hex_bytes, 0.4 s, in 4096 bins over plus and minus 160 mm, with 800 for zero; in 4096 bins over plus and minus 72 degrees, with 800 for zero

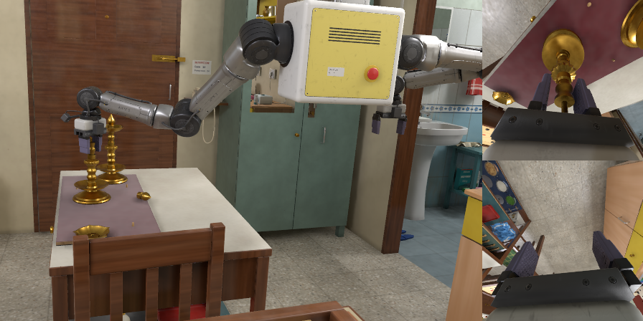R 574 272 1755, 0 100 0, 97 0 25, 94. L -492 367 1567, -1 100 1, 51 0 86, 39. Base. Camera 560, 1 23 97, 100 -6 0

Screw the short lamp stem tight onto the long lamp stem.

8008008008008008000007FA8047F98087F2807C6B800800800
